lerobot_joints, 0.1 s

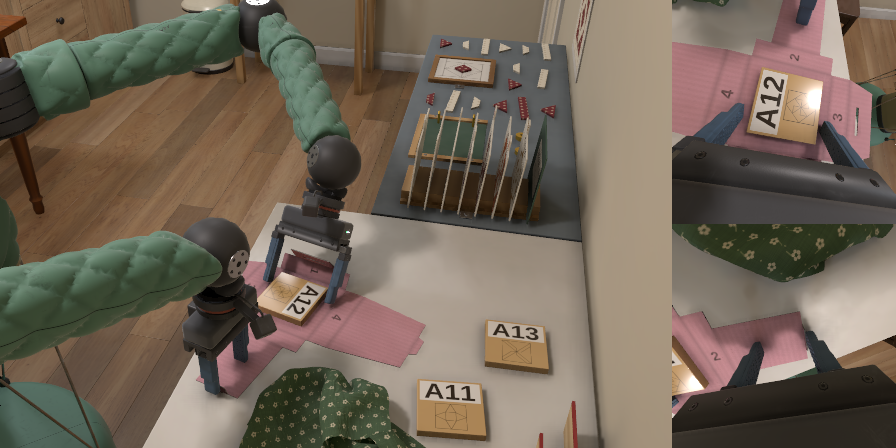R joints 112 29 -114 111 -76 73 81, 691 -29 15, -1 -2 -100, -10 -99 2, 60. L joints 99 56 -104 111 120 -58 -52, 713 176 17, -6 -57 -82, -99 11 0, 106. Torso joints 460. Camera 1096 -619 765, -30 76 -58, 93 37 0
{"right_j1.pos": 112.1, "right_j2.pos": 29.2, "right_j3.pos": -114.4, "right_j4.pos": 110.9, "right_j5.pos": -76.2, "right_j6.pos": 72.6, "right_j7.pos": 81.4, "right_grip.pos": 54, "left_j1.pos": 99.3, "left_j2.pos": 56.4, "left_j3.pos": -103.5, "left_j4.pos": 111.1, "left_j5.pos": 119.7, "left_j6.pos": -58.1, "left_j7.pos": -52.1, "left_grip.pos": 97, "t1.pos": 459.8}

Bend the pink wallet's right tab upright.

{"right_j1.pos": 112.7, "right_j2.pos": 27.5, "right_j3.pos": -114.8, "right_j4.pos": 110.1, "right_j5.pos": -75.9, "right_j6.pos": 74.6, "right_j7.pos": 82.0, "right_grip.pos": 54, "left_j1.pos": 99.1, "left_j2.pos": 56.3, "left_j3.pos": -103.8, "left_j4.pos": 111.1, "left_j5.pos": 119.2, "left_j6.pos": -57.7, "left_j7.pos": -52.0, "left_grip.pos": 97, "t1.pos": 459.2}
